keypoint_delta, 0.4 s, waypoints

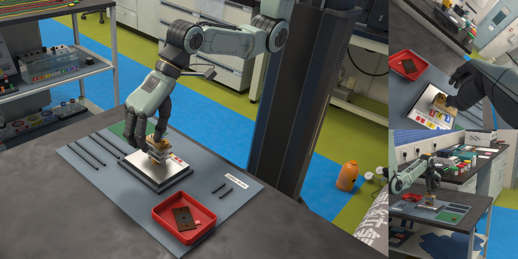R -69 523 724, 0 100 0, -68 0 -73, 30, tips 18 33 148, 31 83 150, 9 82 150, -14 48 80. Base. Camera 641, 4 56 83, 100 -8 0

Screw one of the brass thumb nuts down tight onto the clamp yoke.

R523500502503501504495501496t501495502i500500500r500500500 B500500500
